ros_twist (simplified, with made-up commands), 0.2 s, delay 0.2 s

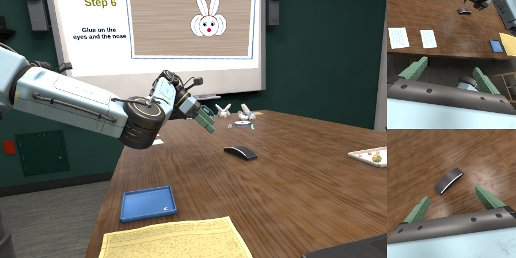R 566 -439 117, 31 -61 -73, -89 -46 1, 110. L 429 67 213, 26 -71 -65, -89 -44 13, 110. Camera -171 -833 298, 82 52 -22, 52 -85 -7

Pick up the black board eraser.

right_twist: {linear: {x: 0.090, y: -0.056, z: -0.095}, angular: {x: -0.15, y: -0.04, z: -0.57}}
right_gripper: {position: 0.110}
left_twist: {linear: {x: 0.000, y: 0.000, z: 0.000}, angular: {x: 0.00, y: 0.00, z: 0.00}}
left_gripper: {position: 0.110}
